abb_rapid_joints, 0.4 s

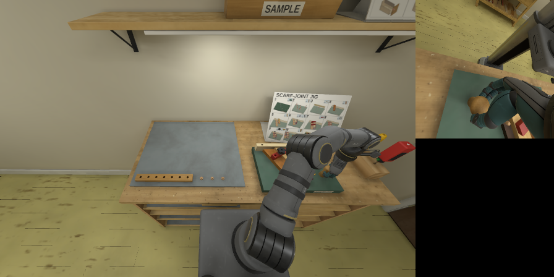R joints 26 54 -49 70 35 79 144, 344 -420 951, 39 -30 -87, -69 52 -49, 33, tips 13 15 105, 20 61 105, 5 61 105. Torso joints 574. Base. Head 0 49. Camera 18 158 1544, 66 0 -75, 0 -100 0
MoveAbsJ [26.1,53.8,-49.5,70.2,35.2,78.8,143.8], vmax, fine, tool0;
g_MoveTo 33.0;
Set_thumb [12.8,15.2,104.6];
Set_index [20.3,60.9,105.1];
Set_middle [5.4,60.6,104.7];
Set_torso [574.3];
Set_base [0.0,0.0,0.0];
Set_head [0.0,48.6];

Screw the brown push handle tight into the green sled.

MoveAbsJ [26.6,52.1,-47.7,71.9,31.8,76.2,129.2], vmax, fine, tool0;
g_MoveTo 35.1;
Set_thumb [12.8,14.1,104.6];
Set_index [20.3,62.0,105.1];
Set_middle [5.5,61.6,104.7];
